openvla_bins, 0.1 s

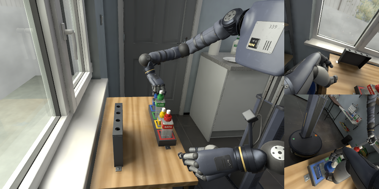R 93 5 979, -4 90 44, 68 34 -65, 43, tips 15 18 125, 24 76 125, 6 76 125, -10 41 66, -22 39 60. L 139 180 504, -38 18 91, 90 -17 41, 16, tips 15 -25 124, 15 -69 125, 6 -43 74, -10 -40 66, -22 -39 60. Camera 556, 3 -90 -44

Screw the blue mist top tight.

128 128 128 128 128 128 86 128 129 128 128 127 128 128 127 128 128 128 128 128 128 128 128 128 128 128 128 128 40 128 128 128 128 128 128 128 128 128 128 128 128 128 128 128
